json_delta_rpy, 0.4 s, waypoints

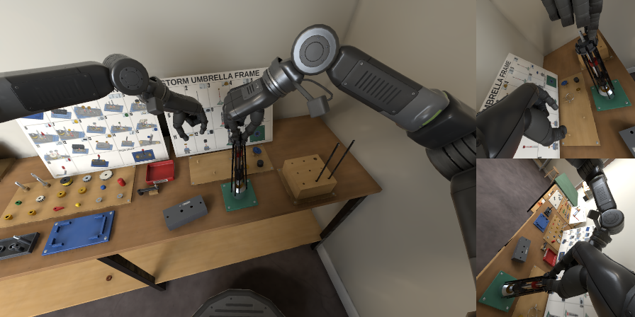R 454 7 292, 18 11 -98, -19 98 7, 0, tips 14 33 125, 17 52 126, 6 44 66, -10 41 59, -22 40 54. L 537 140 223, 0 0 -100, -57 82 0, 20, tips 15 -22 124, 15 -71 125, 6 -44 75, -10 -41 66, -21 -39 59. Base. Head 1 44. Camera 112 2 592, 67 1 -75, 2 -100 0

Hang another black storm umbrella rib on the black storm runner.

{"right": {"position": {"x": 0.0, "y": 0.0, "z": 0.1}, "grip": 0.09, "thumb": {"thumb_x": 0.4, "thumb_y": -2.6, "thumb_z": -0.6}, "index": {"index_x": -1.7, "index_y": 12.0, "index_z": -0.2}, "middle": {"middle_x": 0.0, "middle_y": -0.1, "middle_z": 6.6}, "ring": {"ring_x": 0.1, "ring_y": -1.5, "ring_z": 4.6}, "little": {"little_x": -0.1, "little_y": 0.0, "little_z": 3.9}}, "left": {"position": {"x": 0.1, "y": -0.1, "z": -0.1}, "thumb": {"thumb_x": 0.1, "thumb_y": 0.6, "thumb_z": 0.1}, "index": {"index_x": 0.1, "index_y": 0.4, "index_z": -0.3}, "middle": {"middle_x": -0.1, "middle_y": 0.6, "middle_z": -0.3}, "ring": {"ring_x": -0.1, "ring_y": -0.1, "ring_z": 0.3}, "little": {"little_x": 0.2, "little_y": 0.0, "little_z": 0.0}}, "base": {"forward": 0.1, "left": 0.1, "turn_left": 0.0}, "head": {"pan": -0.1, "tilt": 0.0}}
